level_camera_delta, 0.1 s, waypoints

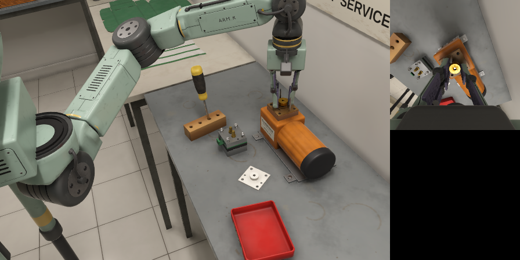R 166 527 722, 0 100 0, 98 0 -20, 23. Base. Camera 665, -7 64 76, 99 11 0

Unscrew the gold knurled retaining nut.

R499501500500427500495 B500500500
